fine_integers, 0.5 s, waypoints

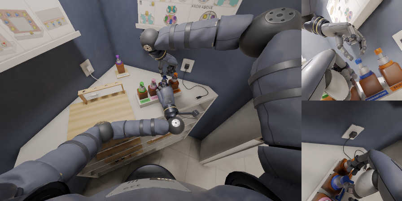R 594 -106 1039, 0 0 -100, 44 -90 0, 24, tips 15 27 125, 24 67 125, 6 66 126, -10 40 66, -22 39 59. L 528 -98 985, 86 7 -51, -49 -16 -85, 0, tips 21 -44 80, 18 -48 124, 6 -44 74, -10 -41 66, -22 -39 60. Camera 126 -3 1394, 62 -3 -78, -4 -100 0
59418,-10579,103904,-30569,-7048,20,2415,1476,2722,12456,2367,6661,12528,593,6614,12576,-976,4003,6614,-2151,3898,5940,52757,-9838,98502,-17496,14263,-9313,0,2077,-4427,8010,1760,-4752,12448,639,-4358,7440,-1036,-4052,6607,-2218,-3868,5964

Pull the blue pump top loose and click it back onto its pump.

59444,-10782,103938,-30586,-7333,60,599,1488,3629,12458,2369,5748,12534,592,5473,12485,-983,4002,6556,-2130,3894,5942,52736,-9881,98498,-17490,14263,-9312,0,2080,-4441,7997,1694,-4712,12444,645,-4341,7478,-1005,-3997,6679,-2228,-3863,5944
